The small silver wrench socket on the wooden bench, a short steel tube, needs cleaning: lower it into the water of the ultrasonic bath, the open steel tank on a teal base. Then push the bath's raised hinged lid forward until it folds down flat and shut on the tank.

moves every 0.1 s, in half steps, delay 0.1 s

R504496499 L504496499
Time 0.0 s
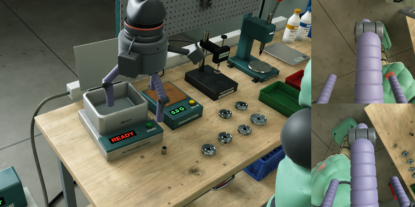C537 R499597379500600500441500581102e583514396 L493603261500600500441500581102e580533267

R505504507
R509516519500502500494
R515538540500504500500
R523562561500506500495
R528582582500506500500
R533596596500508502496
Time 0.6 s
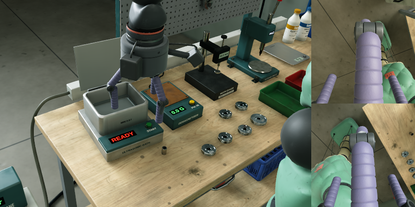C537 R501603385501600500442501582091e584514393 L493603261500600500441500581102e580533267

R534602604502508502500 L504498499
R535606608502510502495
R535608608502510500500
R535610610502510500496
R535610610502508500500
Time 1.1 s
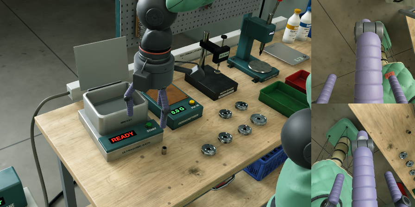C537 R506623404500600499447501585079e576513388 L493603261500600500441500581102e580533267

R537610611502508502495
R537610611502508502500
R537610611502508502496
R535610610502510500500
R535610610502510500496
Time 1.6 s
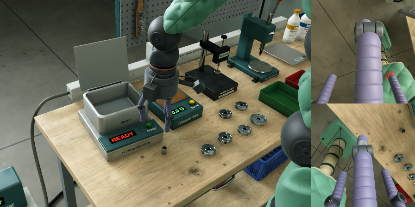C537 R512642423500600499451501587067e563517393 L493603261500600500441500581102e580533267

R535610610502510500500
R535612610502508502497
R535612608502508502500
R534616602502508502500
R531622596502508500500
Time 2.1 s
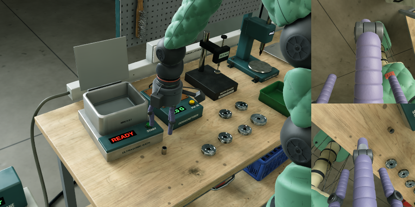C537 R518666445500600499457501590060e548532413 L493603261500600500441500581102e580533266

R530628590502508500497
R526630581502508500500
R523630573502508502500
R518614558
R515592542502504502500
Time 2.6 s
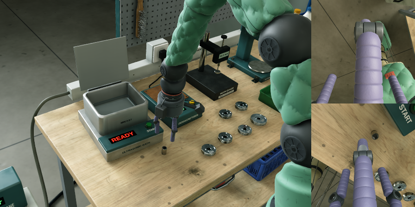C537 R523690461500600499462501592057e542552430 L493603261500600500441500581102e580533266

R511562527502504500500
hold
hold
hold
hold
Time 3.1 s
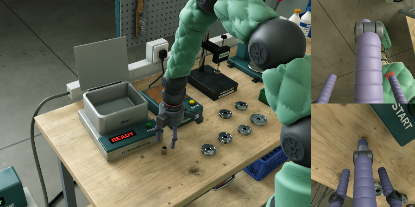C537 R524700466500600500464500593057e540559434 L493603261500600500441500581102e580533266

R502498500
hold
hold
R504496499
R504494499
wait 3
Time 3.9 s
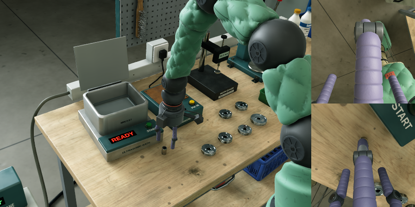C537 R524700466500600500464500593057e540559434 L493603261500600500441500581102e580533266

R502498500
R496510503
R490524504
R487542506
R489554504
R492556503
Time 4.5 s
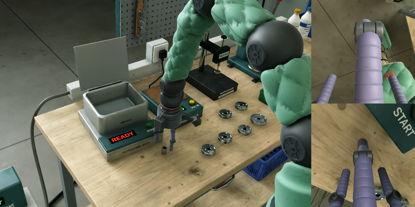C537 R522705467500600500464500593057e539563436 L493603261500600500441500581102e580533266

R498550500
R500534500
hold
hold
R504500501500500502460
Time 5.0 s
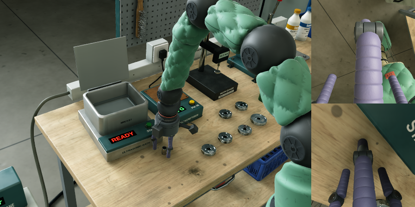C537 R522712467500600500464500593057e537569438 L493603261500600500441500581102e580533266

R504498501500500502460
R504496501500500500460
R502496500
R502496500500500500500
R502496500500500500460
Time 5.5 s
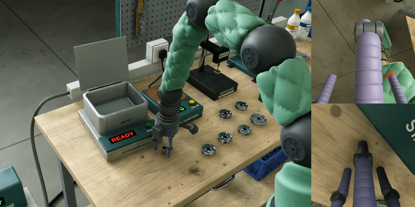C537 R522712467500600500464500593043e537570438 L493603261500600500441500581102e580533266

R504496499500500500465
R504496499
hold
hold
hold
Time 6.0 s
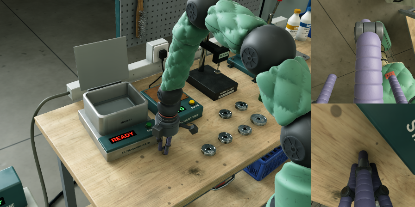C537 R522712467500600500464500593018e537570438 L493603261500600500441500581102e580533266

hold
R502480500
R502458500500502502500
R502422500500510502500
R504392499500520500500
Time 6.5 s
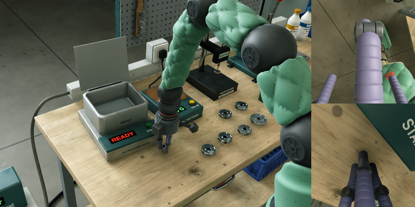C537 R522708467500600500465500594017e538566437 L493603261500600500441500581102e580533266

R500366502500532500500
R495354505498542500500
R488356510498550500500
R479366518498554500500
R470386525498556500500
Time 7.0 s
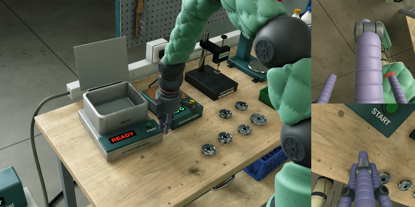C537 R520683468499600500490500600017e543547428 L493603261500600500441500581102e580533266

R461402531500556500500
R450422539500554500500
R441440545500554500500
R432460552500554500500
R421474558500554500500
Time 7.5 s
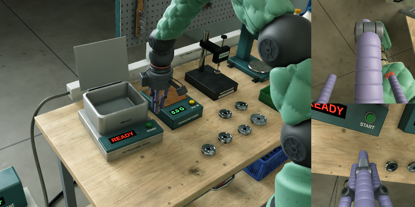C537 R511669474500600500522500597017e543543425 L493603261500600500441500581102e580533266

R410488568500546500500
R403494574500536502500
R412498566500522502500
R432500550
R459498531
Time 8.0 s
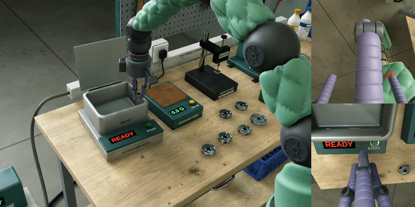C537 R494668487500600500547500589017e537552430 L493603261500600500441500581102e580533266

hold
hold
hold
R502498500
hold
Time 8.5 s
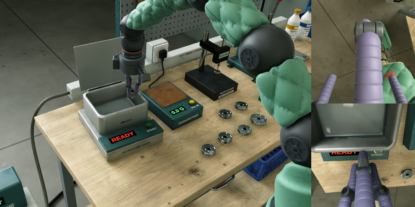C537 R490668490500600500547500588017e534556432 L493603261500600500441500581102e581533266

R500498502
R491500508
R477506520
R454522536500502500500
R436542550
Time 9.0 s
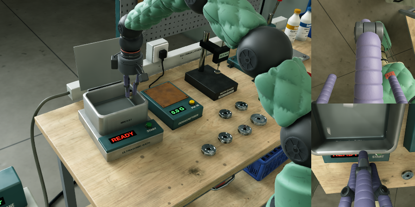C537 R487669492500600500548500588017e533560434 L493603261500600500441500581102e580533266

R434568552
R443588544
R462604529
R480608516
R493598505
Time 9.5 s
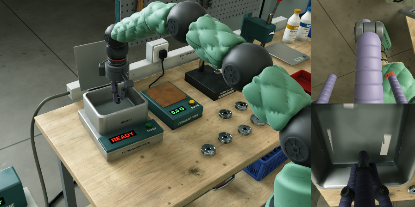C537 R477685500500600499548500588017e526583440 L493603261500600500441500581102e581533266

R500580502
R502558500
R504540499
R504524499
R504512499500500500539
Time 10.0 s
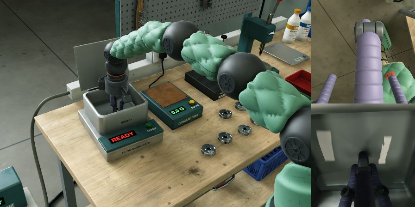C537 R476698500500600500548500588017e525593441 L493603261500600500441500581102e581533266

hold
hold
R504496497
hold
hold
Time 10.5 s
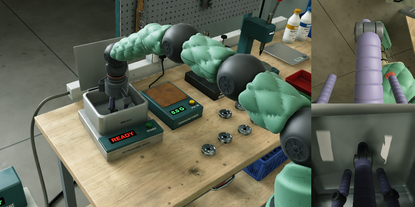C537 R476698500500600500548500588057e525594441 L493603261500600500441500581102e581533266

hold
hold
hold
hold
hold
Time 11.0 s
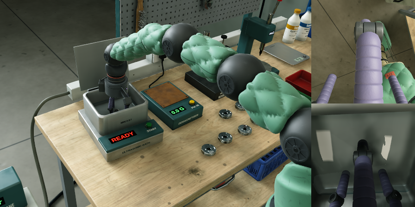C537 R476698500500600500548500588057e525594441 L493603261500600500441500581102e581533266

R506494499
hold
hold
R504496497
hold
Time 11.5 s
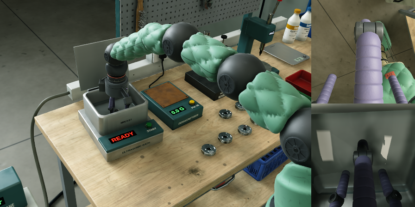C537 R477698500500600500548500588057e525594441 L493603261500600500441500581102e581533266

hold
R502480500
R504462499
R504428499
R506400501502500502500
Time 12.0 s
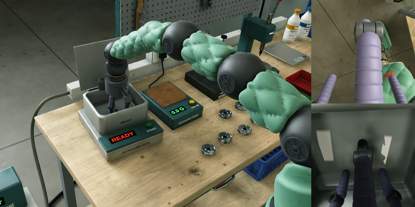C537 R477694500500600500548500588057e525590440 L493603261500600500441500581102e581533266

R510376508507500505500
R512362520511500506504
R516358534518500511500
R518356548522500512507
R522358557527500516500
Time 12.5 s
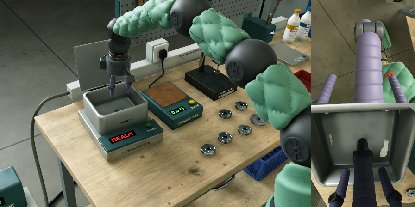C537 R478673504496600506548496587062e528575438 L493603261500600500441500581102e581533266

R525358563529500517503
R526360567530500519500
R524362567530500519500
R517372574529500517500
R505386578527500516500
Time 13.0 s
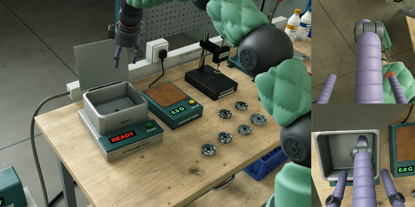C537 R482645517484595527549485586067e537554433 L493603261500600500441500581102e580533266

R487420588520500511500
R473456588512500508503
R470504572
R478538548
R490554526
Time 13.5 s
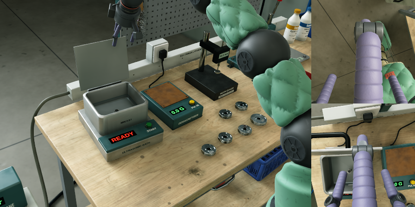C537 R477638532479592534550480584070e536563438 L493603261500600500441500581102e580533266

R498550511
R502534502
hold
hold
hold
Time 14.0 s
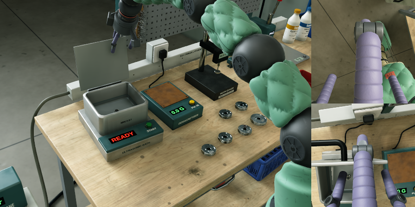C537 R477645533479591535550480584070e535567440 L493603261500600500441500581102e581533266

hold
R504498499
hold
hold
R512494486
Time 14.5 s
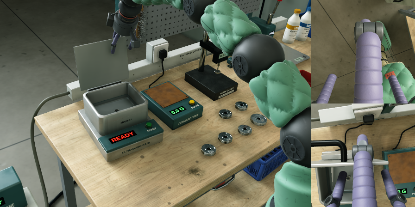C537 R477645533479591535550480584070e535567440 L493603261500600500441500581102e580533266

R521492470
R539490443
R553488418
R564496400502500500500
R570510390
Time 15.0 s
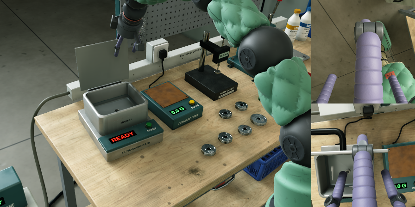C537 R482645525478591535550480584070e538558436 L493603261500600500441500581102e580533266

R569534393
R564558400500500500500e516448465 Le494504501
R557580409
R549594420
R543606432500500500500
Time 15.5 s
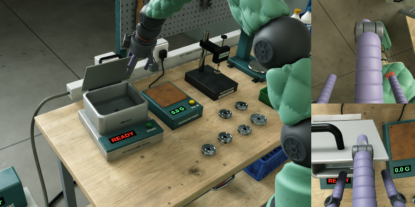C537 R494655505479591536550479584070e543543426 L493603261500600500441500581102e580533266

R537608445
R527602459
R521590470500500502500
R516568477
R517550479
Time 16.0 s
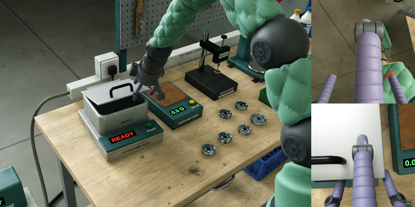C537 R498673497478591536550479584070e541548429 L493603261500600500441500581102e580533266

R517532479
R517522479
R515516481
R515514483
hold
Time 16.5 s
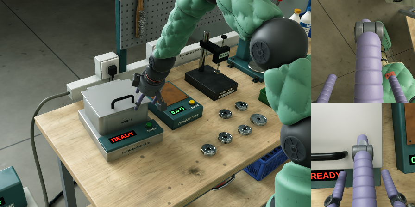C537 R501680493478590537551479584070e540551430 L493603261500600500441500581102e580533266

hold
hold
R506498499
hold
hold
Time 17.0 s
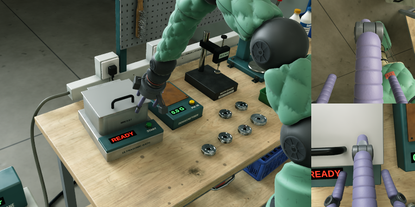C537 R501681492478591536551479584070e540552430 L493603261500600500441500581102e580533266

R509484494
R512466488500500500508
R519436480
R522408474500500500525
R524388472
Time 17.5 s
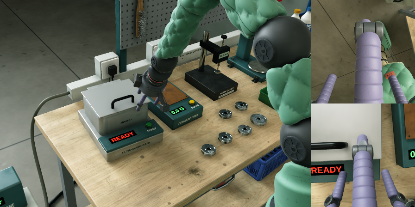C537 R503674490478591536551479584071e542546426 L493603261500600500441500581102e580533266

R522382472500500500531
R519396479
R515420483
R510450490
hold
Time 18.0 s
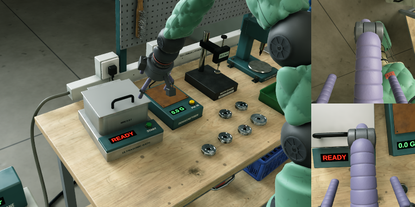C537 R505657485478590537551478584101e548533417 L493603261500600500441500581102e580533266

R506488499
hold
hold
hold
hold
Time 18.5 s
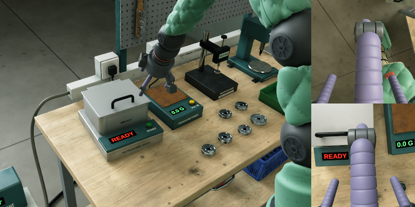C537 R506656485478591536550478584101e549533416 L493603261500600500441500581102e580533266

hold
hold
hold
hold
hold
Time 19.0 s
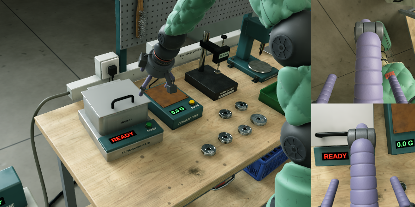C537 R506656485478591536551478584101e549533416 L493603261500600500441500581102e580533266

hold
hold
hold
hold
hold
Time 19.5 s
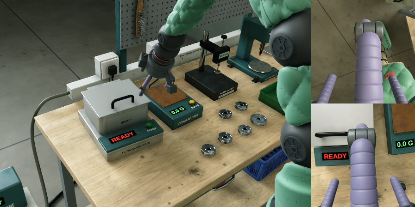C537 R506656485478591536551478584101e549533416 L493603261500600500441500581102e580533266

hold
hold
hold
hold
hold
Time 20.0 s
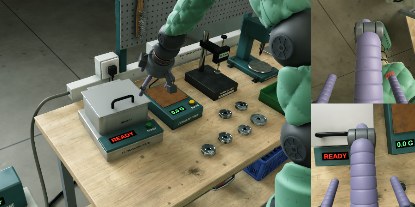C537 R506656485478591536551478584101e549533416 L493603261500600500441500581102e580533266

hold
hold
hold
hold
hold
